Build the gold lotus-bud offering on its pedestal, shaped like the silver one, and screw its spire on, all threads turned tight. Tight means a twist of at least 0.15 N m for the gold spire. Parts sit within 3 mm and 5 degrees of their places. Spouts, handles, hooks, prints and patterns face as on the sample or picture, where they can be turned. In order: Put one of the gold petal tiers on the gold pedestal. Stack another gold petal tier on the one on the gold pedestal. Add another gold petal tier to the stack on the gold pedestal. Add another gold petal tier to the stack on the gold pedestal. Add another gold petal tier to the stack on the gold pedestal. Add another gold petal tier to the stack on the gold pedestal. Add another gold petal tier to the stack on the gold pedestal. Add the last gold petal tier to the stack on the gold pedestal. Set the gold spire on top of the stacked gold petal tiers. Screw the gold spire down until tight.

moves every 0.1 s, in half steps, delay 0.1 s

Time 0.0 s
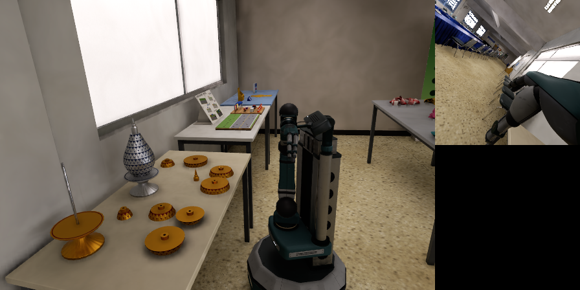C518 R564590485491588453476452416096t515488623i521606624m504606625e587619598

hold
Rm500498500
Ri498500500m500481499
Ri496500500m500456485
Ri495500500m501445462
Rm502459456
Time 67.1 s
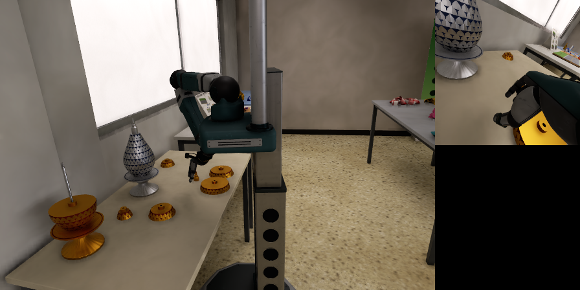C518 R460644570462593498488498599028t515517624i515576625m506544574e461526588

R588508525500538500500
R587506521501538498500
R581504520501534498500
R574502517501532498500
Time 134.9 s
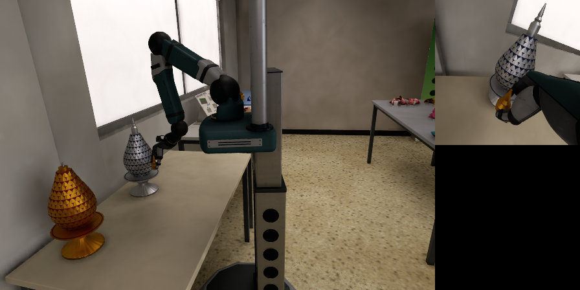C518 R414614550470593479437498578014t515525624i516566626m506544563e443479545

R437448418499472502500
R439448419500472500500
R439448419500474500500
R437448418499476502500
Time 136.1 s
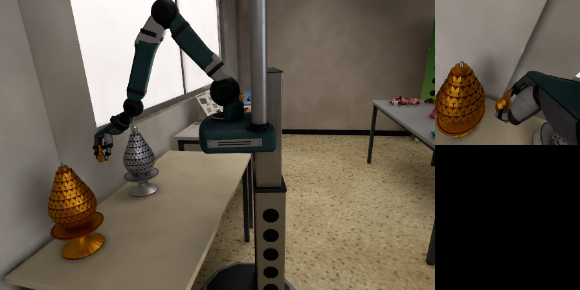C518 R376582499484593467407497537014t515525624i516566626m506544563e457459512

R439458417500484500500
R443466418500486500500t503517496m500501499
R446472422499488502500
R453478434499490502500
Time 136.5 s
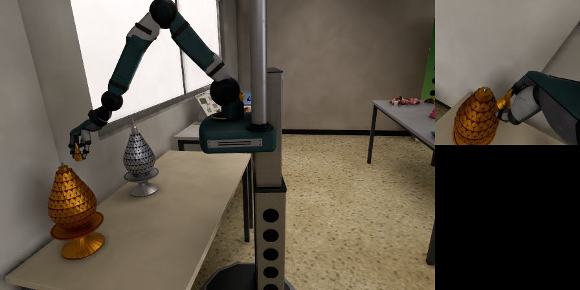C518 R364575483488593465404498527015t516525624i516566626m506545563e455461506

R464484448500492500500
R477488465500494500500
R486492478
R494496489
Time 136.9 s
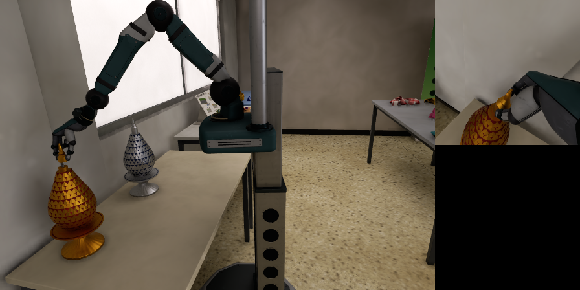C518 R358572475490593465403498523015t516525624i516566626m506545562e453463504

R498498495499500502500
Rt502516496i502484496
hold
hold
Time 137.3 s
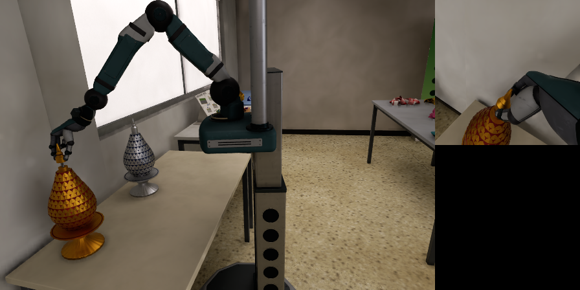C518 R358572474489593464403497522015t517525624i516566626m506545562e453463503

Rt501514497i501485496
Rt501512497i501488496
R499502502t501510498i501489497
R499506502t500509498i501491498
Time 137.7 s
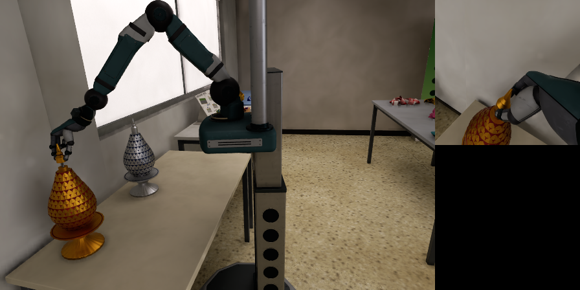C518 R358572474489593464403497522015t517525625i515566626m506545562e453463503

R499508502t500510497i501489497
R499508502t500512497i502489497
R500508500t501511498
R500508500t501514497i502486496
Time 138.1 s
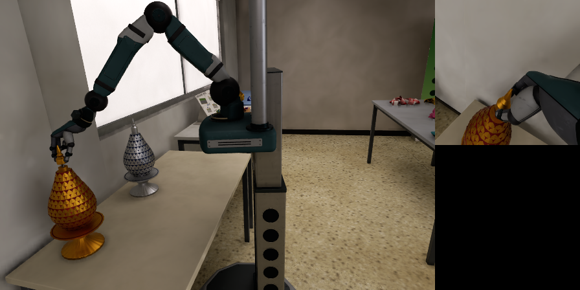C518 R358574474489593464403497523015t516525624i515566626m506545562e452464503

R500506500t501516496i502484495
hold
R500500500t501515496
hold
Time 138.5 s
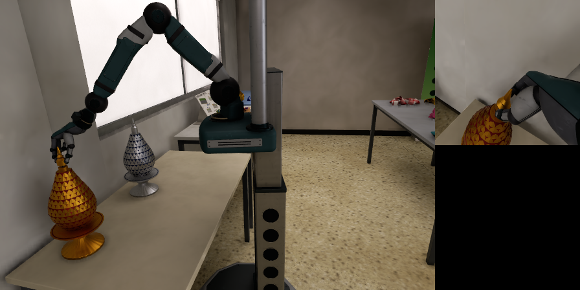C518 R358575474489593464403497523015t516525624i515565626m506545562e451464503

hold
R500502500
R500506500
R500508500t500516496
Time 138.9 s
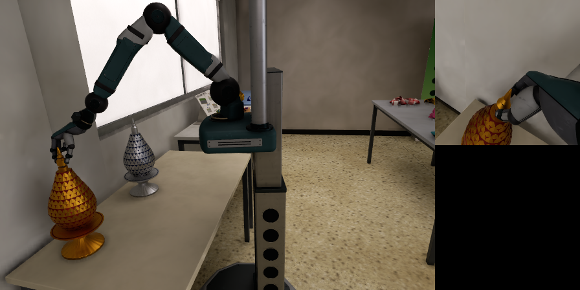C518 R358576474489593464403497523015t516525624i515565626m506545562e451465503

R500506500
Rt501517496
R500504500498502499500i503484495
R502504501491508500500
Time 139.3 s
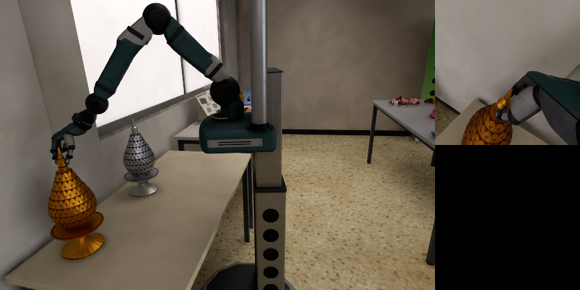C518 R358576474489592464403497523015t516525624i515565626m506545562e451465503

R503504503485514504500
R505504504480520506500
R506506507476522509500
R506506507475520511500
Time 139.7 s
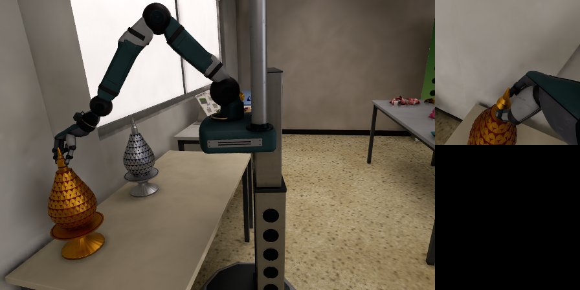C518 R358576474479586454407497536015t515525624i516565626m506545562e451465503

R506504507478518510500
R506504507481514507500
R505504504487510505500
R505504504492506503500
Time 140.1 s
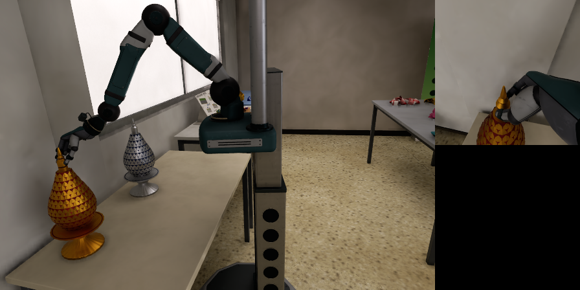C518 R358576475470578445411497545015t516525624i516566626m506545562e450466503

R503502503495504502500
R503502503
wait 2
Rt500516496i501486496m500500501
Rt499505500i501499501m500496511
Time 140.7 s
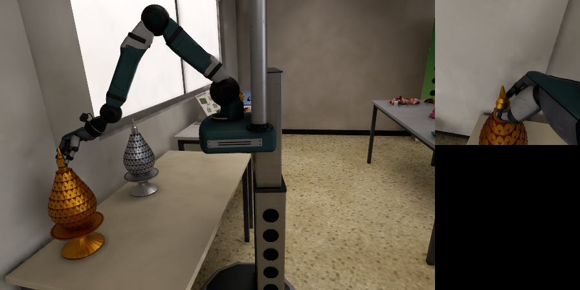C518 R358576475468576444412497547015t516525624i516566626m506545562e450466503

Rt499490502i502518503m499506540
Rt499474501i505532500m498539558
R499502502t499468499m500557549
Rt500475498i506520497m501548522
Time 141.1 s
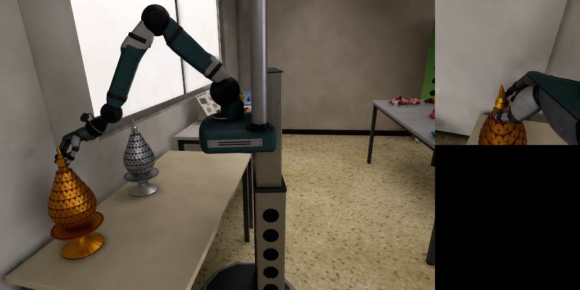C518 R359577475468576444412497547051t515509627i519589628m505561614e450466503

Rt500484496i504511497m501525503
Rt500493498i503507498m501515499
Ri501504499
hold
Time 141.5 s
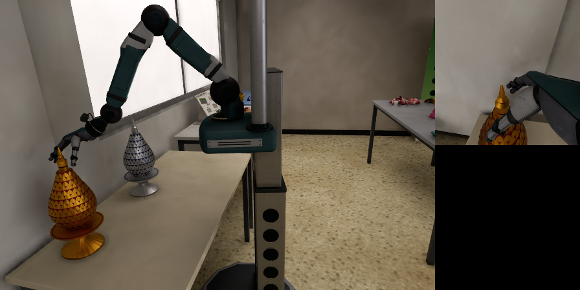C518 R358577475468576444412497547096t515488623i524605624m506603626e449466503

hold
R499498497512492492500t500508501i500490501m500493500
R497494497526480481500t500511501i500488501m500488500
R494490495541466473500t500514501i500487500m500488500
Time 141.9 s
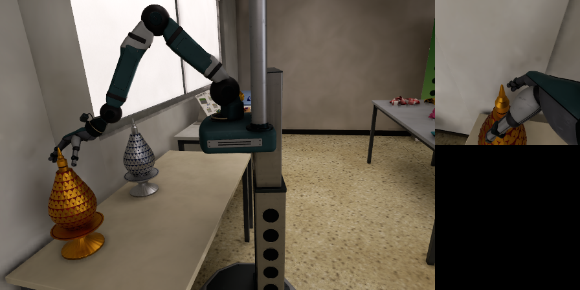C518 R359577475473581447410498543093t515493624i524599626m506602625e451465503

R491488491552452469500t500512500i500489500m500488500
R490488489558436465500t500512500i500488500m500488500
R491490487558424465500t500512500i500488500m500488500
R492492485556414469500t500511500i500494500m500488500
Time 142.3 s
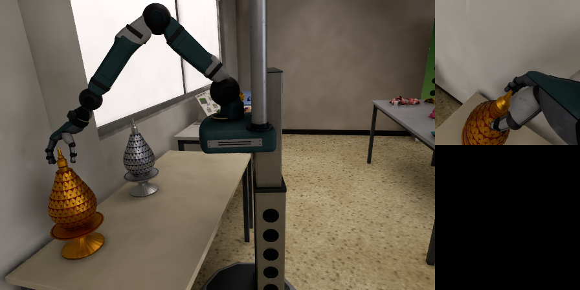C518 R358575474508597479401510507062t515508624i524584625m506586625e449467502

R494494484550406473500t500504500i500495500m500495500
R498496486545402475500t500503500i500497500m500496500
R502498486539398478500t500499500i500499500
R504500486533396482500t500505499i500497500m500496499
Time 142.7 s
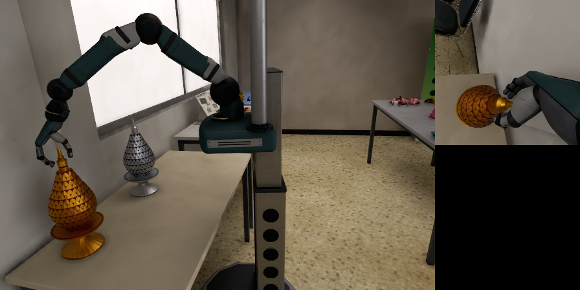C518 R357574473525593527420536451047t515515625i524577625m506578626e441476497

R507500490527394484500t500502500i500498500m500498500
R510500492524392487500t500508499i500495499m500496499
R511500494519392487500t500499500i500501500m500501500
R512500499516392490500i500501500
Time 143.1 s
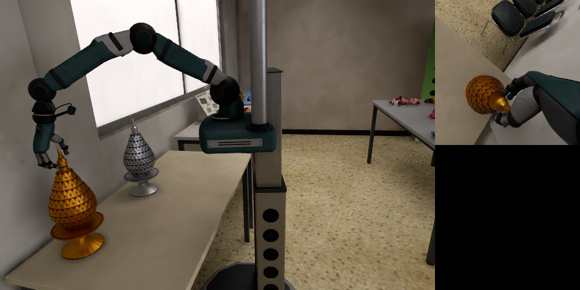C518 R358573472500583556479555419039t515520624i524574625m506574625e438481493

R511500501513394491500
R511500505510394492500
R510498507508396493500
R507498508504396495500
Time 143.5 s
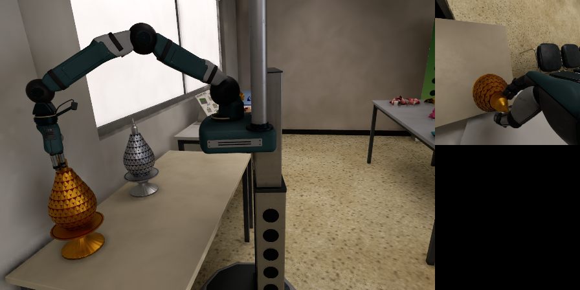C518 R359573472463579549543561434044t515517624i524576625m506576625e440479492

R507500510504398495500
R505498513503402497500
R503500512501410498500t500505500i500496500m500496500
R502498510500428500500
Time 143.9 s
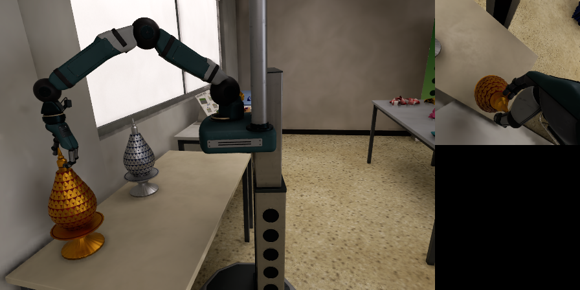C518 R359573473441579514577561481043t515517624i524576625m506576625e443475494

R501500507500446500500i500496500m500496500
R500500504500466500500t500504500i500496500m500496500
R499500502500484500500i500496500m500496500
R499500502500494500500t500503500i500496500m500496500
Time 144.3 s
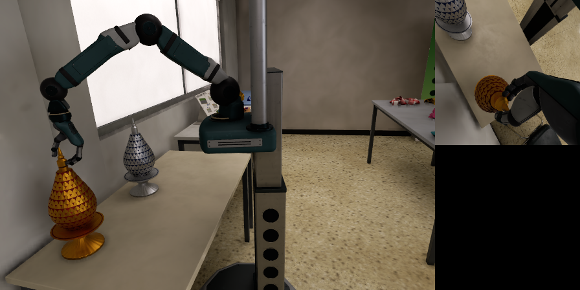C518 R360573473440580493579561509033t515522624i524571625m506571625e444473495

Rt500501500i500499500m500499500
Rt500507499i500497499m500497499
Rt501513497i499494498m500494497
R498500499500504500500t501513497i499493498m500493497
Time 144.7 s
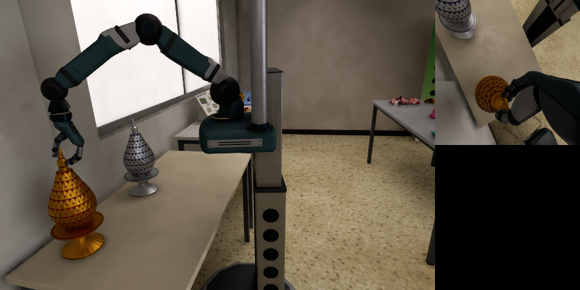C518 R360573474440580492579561510028t515526624i524569625m506570625e444473495

R498500495500524500500t501511497i499491498m500490497
R499500493500548500500t501510498
R496500489500580500500
R493500486500604500500
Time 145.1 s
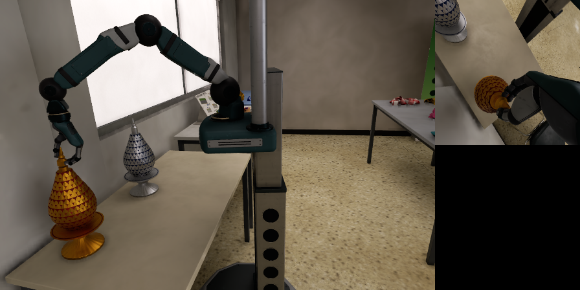C518 R360573473440580507579560491025t515528623i524567625m506569625e443475494

R489500486500614500500m500492497
R487500490500616500500
R486502491500618500500
R485502495500618500500
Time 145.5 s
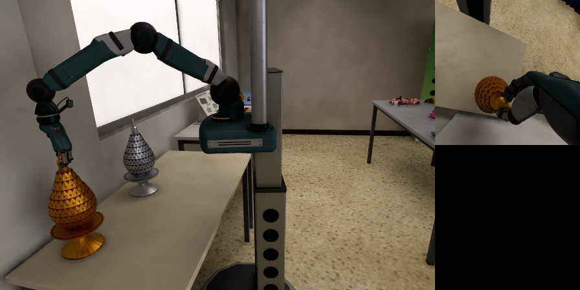C518 R359573472465580549548560436025t515528624i524567625m506568625e438483491

R483500499500616500500
R484500501500616500500
R484502506500618500500
R485502508500618500500i499494499m500493498
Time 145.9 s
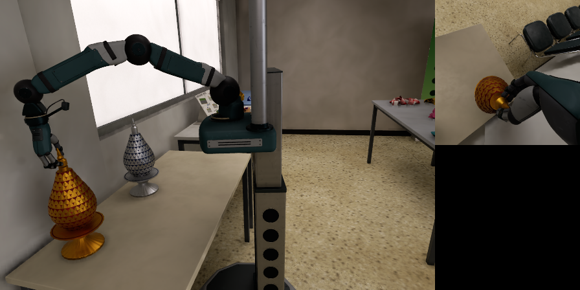C518 R357573472513580559484561422025t515528624i524567625m506568625e432491491

R489502510500618500500
R490502513499618502500
R493502515500618500500
R497502516500616500500t501510498i499495499m500494498
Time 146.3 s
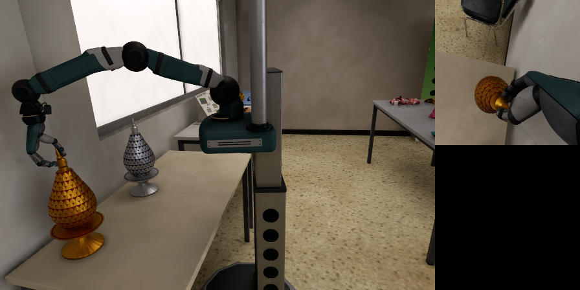C518 R356573473552580530431560461024t515527624i524566625m506568625e430493495

R499502517500616500500t501508498i499496499
R503502517500616500500
R508502515500618500500t502508498m500495498
R509502513500616500500
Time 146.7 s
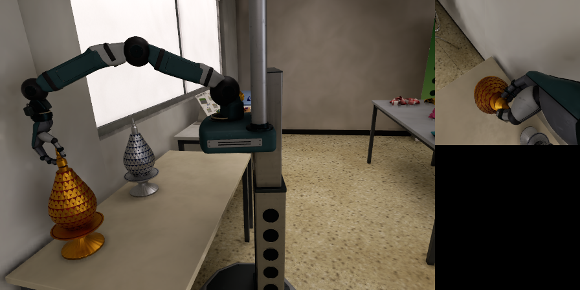C518 R356573474557580480424560526025t515527624i524566625m506568625e433486499

R513502510500616500500
R515502507500616500500t502510498m500494499
R516502503500616500500i499495499
R517502501498616499500t502511497m500493498
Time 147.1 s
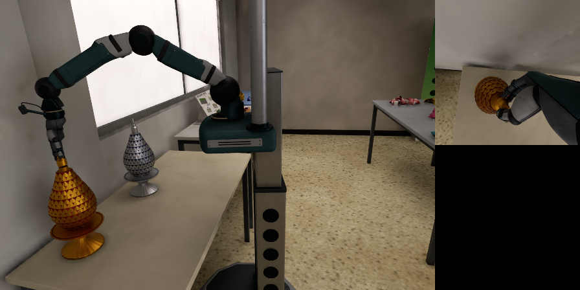C518 R357573475523580444468560573025t515527624i524567625m506568625e438478501

R517502497498616499500
R515502492498616499500
R514502489498616499500t502509498
R511502485498612499500
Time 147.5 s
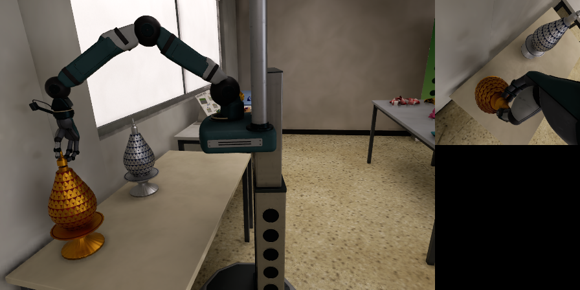C518 R359573475473579446534561572025t515528623i523567625m506568625e443473500

R507502485500592500500
R503502488500568500500t501507499i500496499m500495499
R499502493500538500500t500502500i500498500m500498500
R498502495500516500500t500499500i500501500m500501500
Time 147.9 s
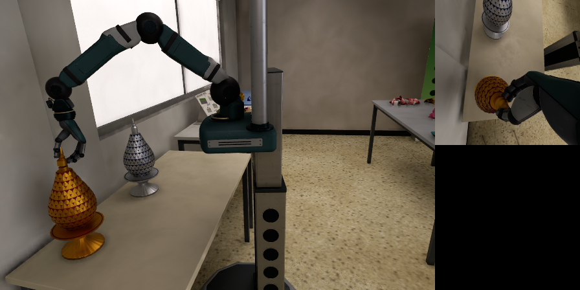C518 R360573475447580470569560540025t515527624i524567625m506568625e444472497

Rt500497500i500503500m500504500
Rt500495500i499505500m500506500
R496502498500500500500t500492500i500509500m500507500
Ri500509499
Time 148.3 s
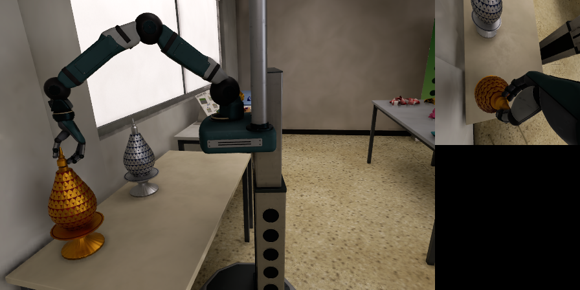C518 R359573474447580472571560537036t515522624i523572625m506573625e444473497

Rt501496500i500505499
Ri500501500
Ri500498501m500500501
R499500502500488500500t500500501
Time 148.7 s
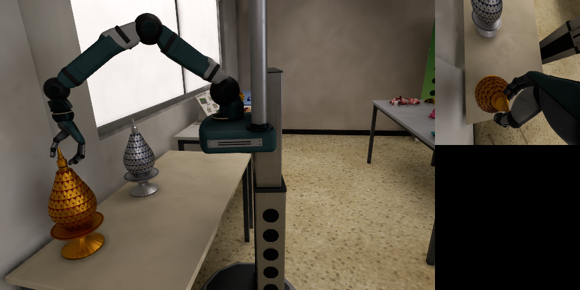C518 R359573474447580472571560537045t515517624i524578625m506576625e444473497

R498500504500466500500
R494500508499436502500t500501500
R490498511499408502500
R489498510500390500500
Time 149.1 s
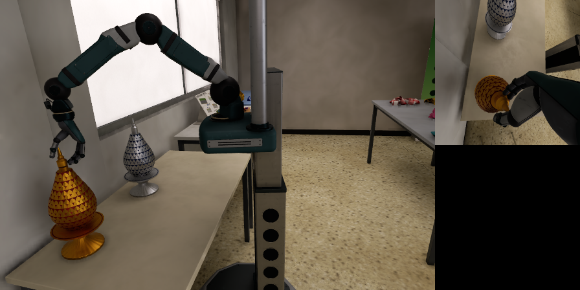C518 R359573475458579456554561558044t515517625i524576626m506576626e443473499

R486500507500384500500
R483502503500384500500
R483500499500384500500
R486500496500384500500
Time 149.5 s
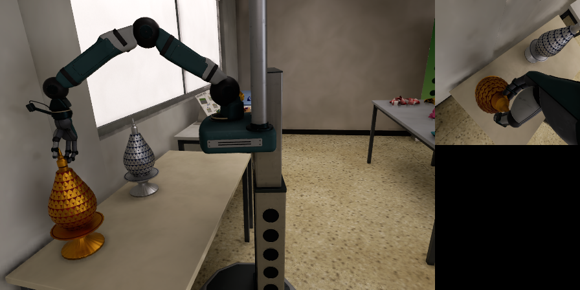C518 R357573475505580440494560580043t515518624i524576626m506576626e439478501

R487500494500386500500
R489500490500386500500
R491500487500384500500
R493500486500384500500
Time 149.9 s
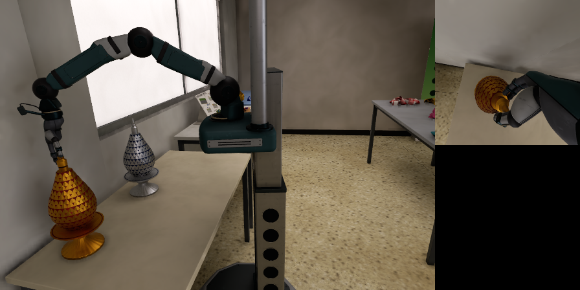C518 R356573474548580464437560548043t515518624i524576626m506576626e433486499

R496500485500384500500
R499500484500384500500
R503500484500384500500
R506500487500384500500
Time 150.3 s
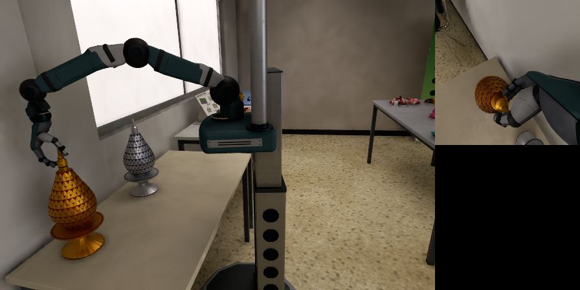C518 R356573473559580512422561485044t515517624i524576626m506576626e430493496

R508500488500384500500
R511500490500384500500
R513500491500384500500
R516500494501384498500t499500500
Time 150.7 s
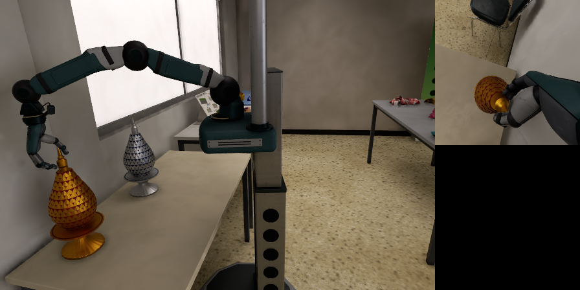C518 R357573472530580552460560431044t515517624i524576626m506576626e432491492

R516500499501386498500
R515500500500386500500
R515498505500384500500
R514498509500384500500
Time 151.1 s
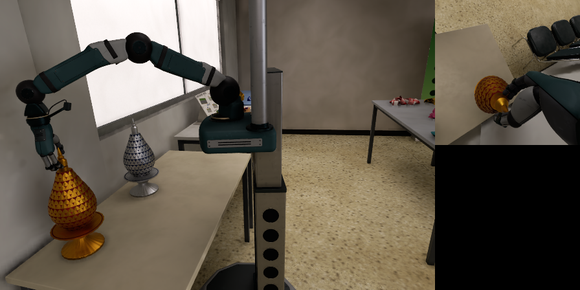C518 R358573472482580557524560424044t515517624i524576626m506576626e437484491

R511500510500384500500
R510500511500384500500
R508500515500384500500
R504498515500398500500t501505500i500494500m500494500
